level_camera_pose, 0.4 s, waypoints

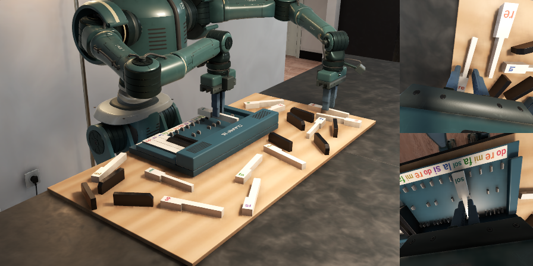R 50 511 1346, 0 100 0, 63 0 78, 9. L 413 545 1491, -1 100 1, -66 1 -75, 28. Base. Camera 587, 0 40 92, 100 1 0
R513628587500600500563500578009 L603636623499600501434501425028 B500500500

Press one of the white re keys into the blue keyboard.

R513632587500600500563500578000 L603638623500600501434501425000
